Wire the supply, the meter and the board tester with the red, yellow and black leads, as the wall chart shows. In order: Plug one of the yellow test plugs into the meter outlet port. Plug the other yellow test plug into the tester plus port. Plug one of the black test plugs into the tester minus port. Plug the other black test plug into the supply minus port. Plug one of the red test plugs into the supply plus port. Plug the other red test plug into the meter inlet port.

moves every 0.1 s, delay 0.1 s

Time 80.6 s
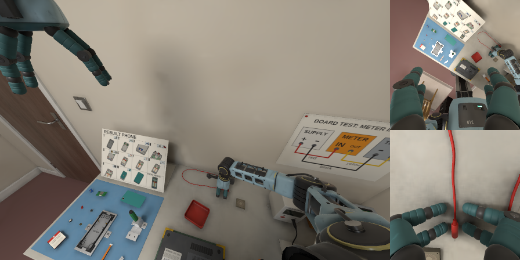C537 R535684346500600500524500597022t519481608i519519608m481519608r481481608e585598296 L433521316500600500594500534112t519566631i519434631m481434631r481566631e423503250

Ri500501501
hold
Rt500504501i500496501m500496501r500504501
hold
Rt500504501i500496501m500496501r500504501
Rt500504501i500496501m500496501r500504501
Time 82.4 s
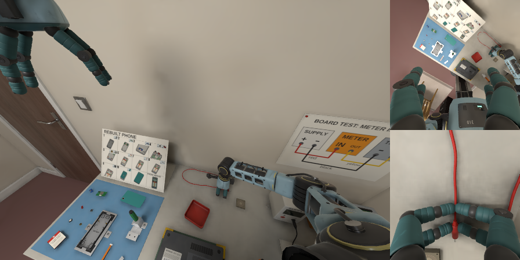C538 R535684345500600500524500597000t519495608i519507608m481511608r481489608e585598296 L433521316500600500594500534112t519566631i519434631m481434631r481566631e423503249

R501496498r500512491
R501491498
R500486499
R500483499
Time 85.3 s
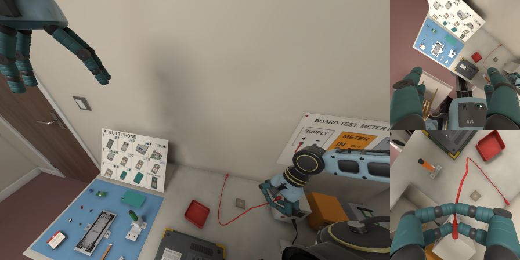C538 R571622300481597488450501587000t519495608i519506608m481510607r481490607e612526251 L433520316500600500594500534112t519566631i519434631m481434631r481566631e423503250

R555472465495472506500
R559476468495471505500
R563481471495471505500
R566486475495471504500
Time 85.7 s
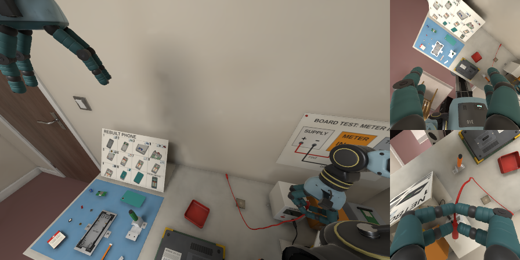C538 R589614290480596478426501568000t519495608i519506608m481510607r481490607e609522237 L433520316500600500594500534112t519566631i519434631m481434631r481566631e423503250

R568490479495471504500
R569494483495471503500
R565497487495473502500
R558499490496476501500
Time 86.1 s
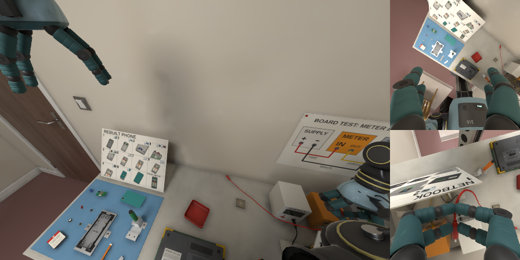C538 R610612284484593468409499542000t519495608i519506608m481510607r481490607e609524235 L433520316500600500594500534112t519566631i519434631m481434631r481566631e423503250

R545499493496481500500
R533499496497486500500
R520499497
hold
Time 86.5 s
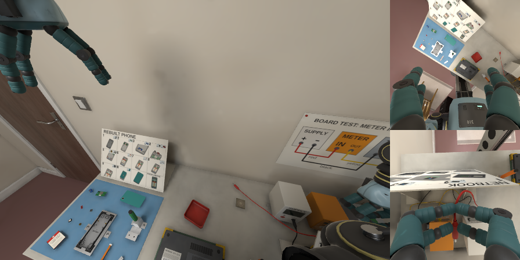C538 R623612282489592462403499526000t519495608i519506608m481510607r481490607e610526237 L433520316500600500594500534112t519566631i519434631m481434631r481566631e422503250

R504500498500498499500
hold
hold
hold
hold
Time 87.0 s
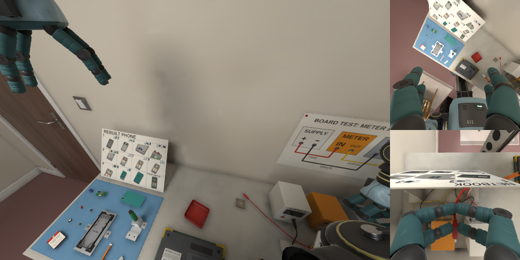C538 R624612282491592462403500524000t519495608i519506608m481510607r481490607e611526238 L433520316500600500594500534112t519566631i519434631m481434631r481566631e423503250

R492504500
R484509501499500499500
R472517503498500499500
R462523505497500498500
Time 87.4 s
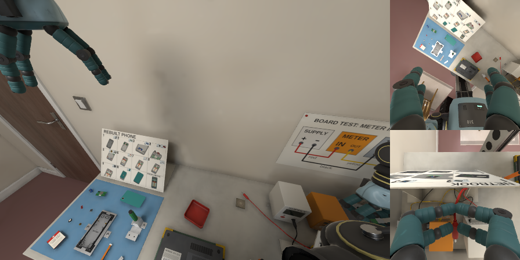C538 R620615283491592461403501524000t519495608i519506608m481510607r481490607e611526239 L433520316500600500594500534112t519566631i519434631m481434631r481566631e423503250

R451529507498500498500
R444533508498500497500
R440534509500500497500
R438535509501500497500
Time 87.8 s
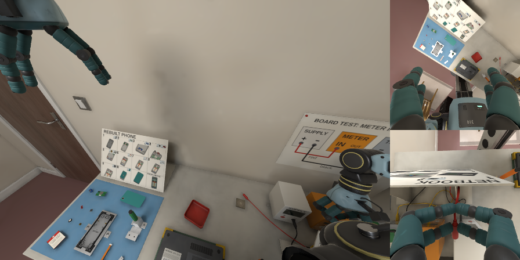C538 R604625286495591459403505524000t519495608i519506608m481510607r481490607e614529247 L433520316500600500594500534112t519566631i519434631m481434631r481566631e423503250

R437535508504500496500
R438536507506500495500
R443539506508500495500
R449544505510500495500
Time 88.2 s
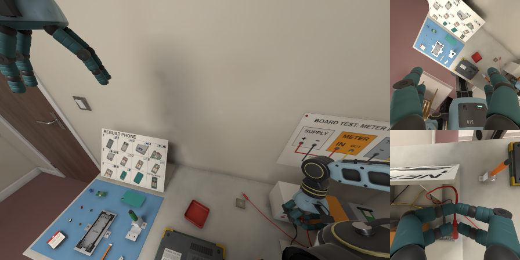C538 R585637289500593463403510524000t519495608i519506608m481510607r481490607e616537259 L433520316500600500594500534112t519566631i519434631m481434631r481566631e423503250

R461549503511500495500
R473552501512500495500
R489553500512500495500
R503552500512500496500
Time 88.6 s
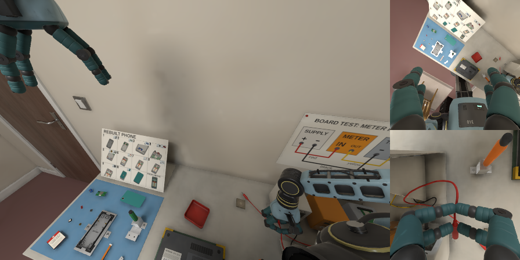C538 R575653290505596473404512525000t519495608i519506608m481510607r481490607e617548270 L433520316500600500594500534112t519566631i519434631m481434631r481566631e423503249

R520550500513499497500
R534546501513498498500
R543538501514497499500
R545529502514497499500
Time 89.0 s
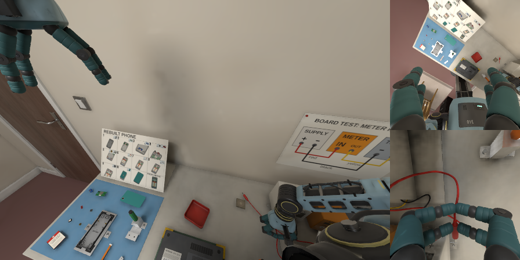C538 R583669291508599486404511525000t519495608i519506608m481510607r481490607e616553273 L433520316500600500594500534112t519566631i519434631m481434631r481566631e423503249

R539519501512498500500
R530512501509498500500
R519506500
hold
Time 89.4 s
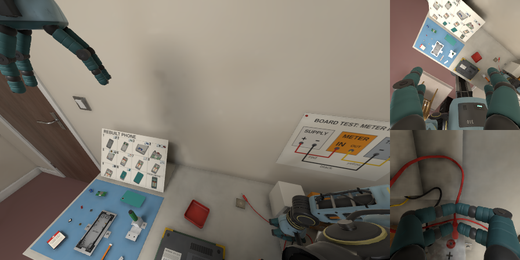C538 R594674292508600497403508524000t519495608i519506608m481510607r481490607e616551272 L433520316500600500594500534112t519566631i519434631m481434631r481566631e423503250

hold
R501499499501500500500
hold
hold
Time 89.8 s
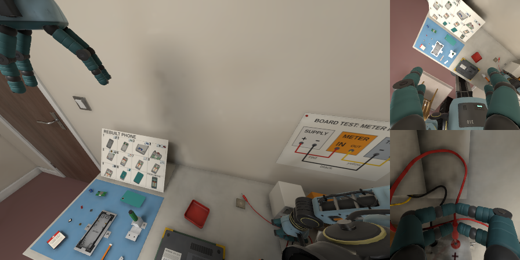C538 R595674292508600498403508524000t519495608i519506608m481510607r481490607e617551272 L433520316500600500594500534112t519566631i519434631m481434631r481566631e423503250

hold
R499498498
R498497499
R498498500
R499500502
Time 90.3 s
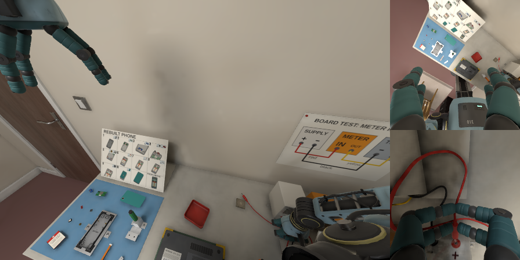C538 R595674292508600498403508524000t519495608i519506608m481510607r481490607e617550272 L433520316500600500594500534112t519566631i519434631m481434631r481566631e423503250

R500502504
R501503506
R501502506
R502501506
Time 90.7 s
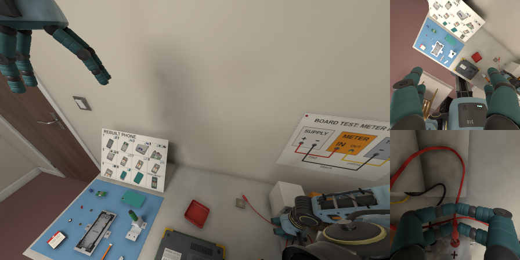C538 R595675294508600498403508524000t519495608i519506608m481510607r481490607e616552272 L433520316500600500594500534112t519566631i519434631m481434631r481566631e423503250

R501500505
R501499506
R501499507
R502499509
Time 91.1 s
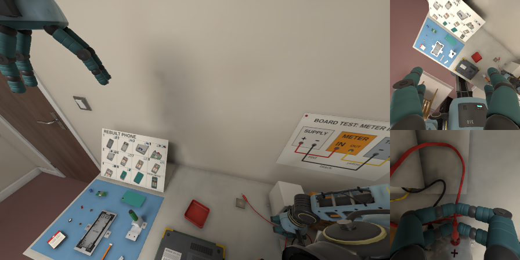C537 R595675296508600498403508524000t519495608i519506608m481510607r481490607e617552273 L433520316500600500594500534112t519566631i519434631m481434631r481566631e423503250

R502500509
R502499511
R502499511
R502500511
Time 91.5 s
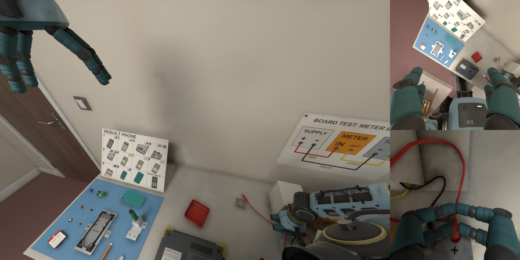C537 R596675299508600498403508524000t519495608i519506608m481510607r481490607e617553274 L433520316500600500594500534112t519566631i519434631m481434631r481566631e423503251

hold
R501501506
R501501503
R500500499
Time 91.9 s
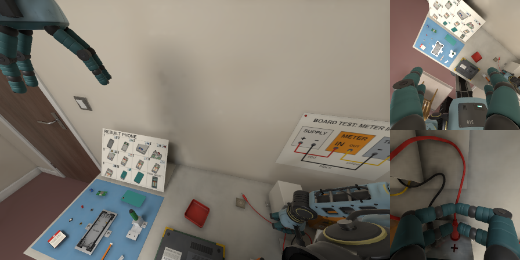C537 R596675299508600498403508524000t519495608i519506608m481510607r481490607e617553274 L433520316500600500594500534112t519566631i519434631m481434631r481566631e423503251

R499500497
R498500495
hold
hold
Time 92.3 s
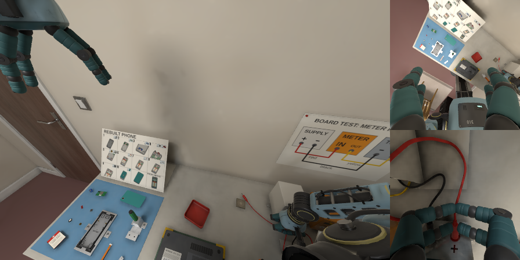C538 R596675297508600498403508524000t519495608i519506608m481510607r481490607e616552273 L433520316500600500594500534112t519566631i519434631m481434631r481566631e423503250

hold
hold
hold
hold
R499500498t500506496i500490492m500490493r500510493
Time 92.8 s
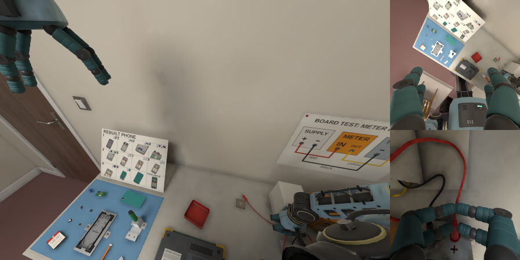C538 R596675297508600498403508524000t519495608i519506608m481510607r481490607e616552272 L433520315500600500594500534112t519566631i519434631m481434631r481566631e422503249

R499500500t500499499i500498497m500496497r500504497
Rt500491501i500507501m500504501r500496501
R499498500t500488501i500511501m500507501r500493501
R498492499t500488502i500511502m500507502r500493502
R496483499t500494501i500507501r500495501
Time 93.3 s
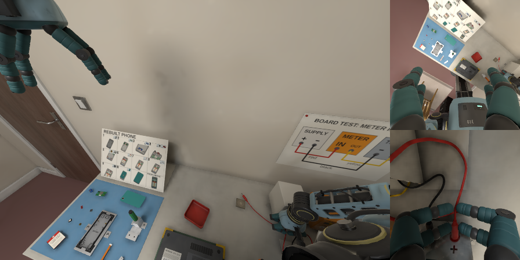C538 R596675297508600498403508524012t519485609i519513609m481515608r481485608e616552273 L433520316500600500594500534112t519566631i519434631m481434631r481566631e423503250

R490475496500501499500t500499500i500503500r500498500e502485489
R481470494500502498500m500501500
R467470493499502497500
R455473494498501497500
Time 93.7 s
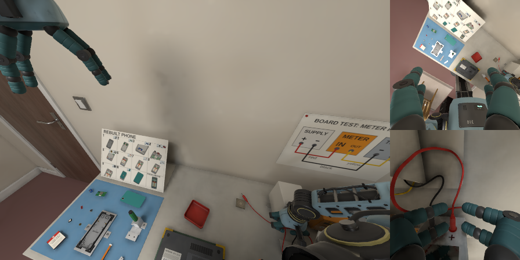C538 R592668297509600498404509525019t519482609i519518609m481518609r481482609e617548269 L433521316500600500594500534112t519566631i519434631m481434631r481566631e422503249

R447480499496498499500m500499500
R445487506495495500500
R451495514495491502500
R460501520494488504500
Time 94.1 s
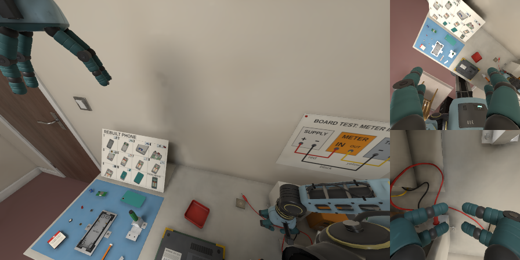C538 R576662297510599494403511523019t519483609i519518609m481517609r481482609e616554274 L433521316500600500594500534112t519566631i519434631m481434631r481566631e423503250

R470508527494484505500
R477512534494481506500
R484516539494479506500
R490518543494478505500
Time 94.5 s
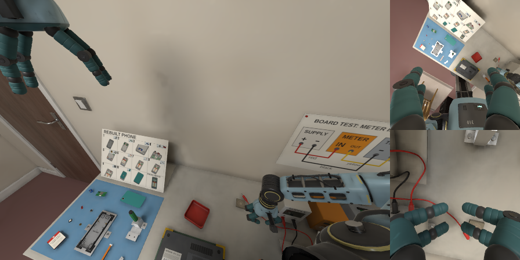C538 R567664306507599489400508505019t519483609i519518609m481517609r481482609e613564281 L433521316500600500594500534112t519566631i519434631m481434631r481566631e422503249

R495520545494478504500
R498521545494478503500
R500520541495479502500
R501518536496481502500
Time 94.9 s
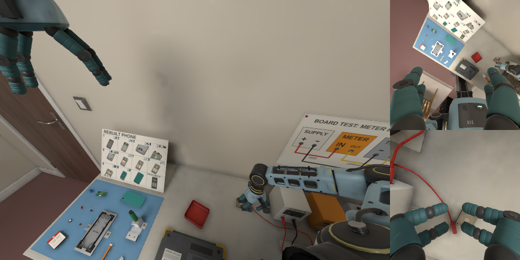C538 R565671320506598483402502480019t519483609i519518609m481517609r481482609e607574288 L433521316500600500594500534112t519566631i519434631m481434631r481566631e422503249

R501514528497485501500
R501511520498490500500
R500506511499494500500
hold
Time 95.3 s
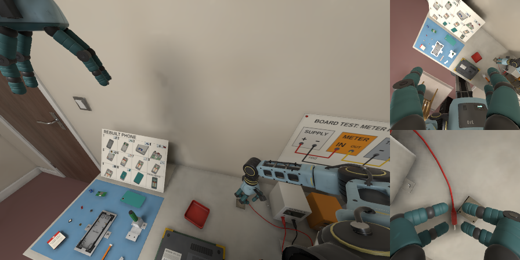C538 R566676329508598479406500465019t519483609i519518609m481517609r481482609e602580292 L433521315500600500594500534112t519566631i519434631m481434631r481566631e422503249

hold
hold
hold
R501504499502499500500
R502509499503499501500
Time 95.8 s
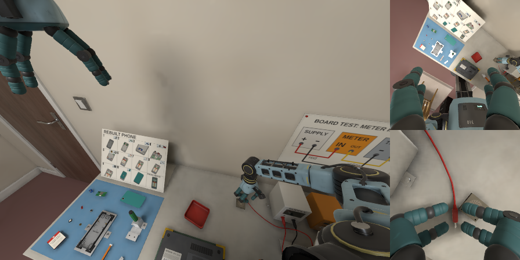C538 R566676330508598479407500463019t519483609i519518609m481517609r481482609e602580292 L433521315500600500594500534112t519566631i519434631m481434631r481566631e422503249

R502513499504499501500
R501514499505499502500
R502512499506499502500
R503510499507500503500
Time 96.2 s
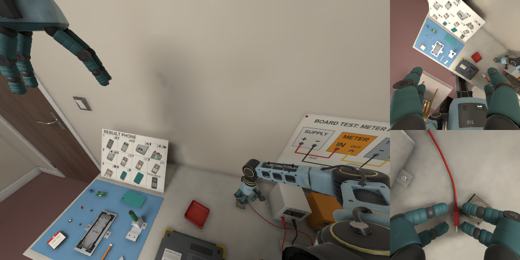C538 R566680330507598483407500462019t519483609i519518609m481517609r481482609e602581291 L433521315500600500594500534112t519566631i519434631m481434631r481566631e422503249

R504506500509500503500
R506504500510500504500
R508502499510501504500
R511501498508503503500
